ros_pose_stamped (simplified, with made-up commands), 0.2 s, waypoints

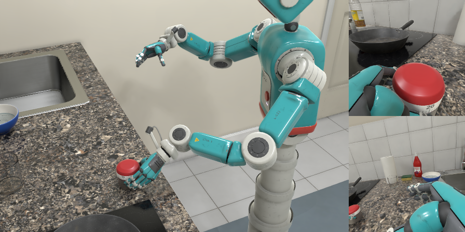R 419 -103 202, 8 91 -41, 99 -3 13, 63, tips 10 -8 81, 14 69 82, 3 70 83, -8 70 80, -19 69 68. L 486 222 34, 77 -22 -60, -28 -96 0, 56, tips 10 3 82, 13 -63 83, 3 -62 83, -8 -60 80, -18 -57 72. Camera 425 1014 716, -6 -84 -54, -100 8 -1
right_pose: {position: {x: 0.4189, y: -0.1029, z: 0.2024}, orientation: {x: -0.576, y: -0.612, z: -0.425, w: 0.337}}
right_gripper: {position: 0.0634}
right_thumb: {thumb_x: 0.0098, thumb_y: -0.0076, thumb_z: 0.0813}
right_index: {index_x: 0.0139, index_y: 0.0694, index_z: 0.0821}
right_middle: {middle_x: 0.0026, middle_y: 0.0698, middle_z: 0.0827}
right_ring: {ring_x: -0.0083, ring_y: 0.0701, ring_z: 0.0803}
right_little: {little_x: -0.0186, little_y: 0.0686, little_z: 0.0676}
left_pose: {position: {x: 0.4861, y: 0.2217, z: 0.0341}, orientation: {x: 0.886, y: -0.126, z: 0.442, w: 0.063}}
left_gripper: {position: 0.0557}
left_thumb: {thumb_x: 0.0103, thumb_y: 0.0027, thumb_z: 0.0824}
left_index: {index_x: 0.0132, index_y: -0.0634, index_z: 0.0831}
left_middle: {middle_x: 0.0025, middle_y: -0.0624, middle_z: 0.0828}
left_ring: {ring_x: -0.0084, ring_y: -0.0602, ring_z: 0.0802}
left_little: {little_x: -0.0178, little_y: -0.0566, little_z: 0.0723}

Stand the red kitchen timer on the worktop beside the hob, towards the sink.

right_pose: {position: {x: 0.4188, y: -0.1030, z: 0.2024}, orientation: {x: -0.576, y: -0.612, z: -0.425, w: 0.336}}
left_pose: {position: {x: 0.4863, y: 0.2215, z: 0.0278}, orientation: {x: 0.886, y: -0.126, z: 0.442, w: 0.063}}
left_gripper: {position: 0.0407}
left_thumb: {thumb_x: 0.0118, thumb_y: -0.0356, thumb_z: 0.0773}
left_index: {index_x: 0.0137, index_y: -0.0447, index_z: 0.0835}
left_middle: {middle_x: 0.0032, middle_y: -0.0451, middle_z: 0.0805}
left_ring: {ring_x: -0.0084, ring_y: -0.0554, ring_z: 0.0804}
left_little: {little_x: -0.0177, little_y: -0.0565, little_z: 0.0723}
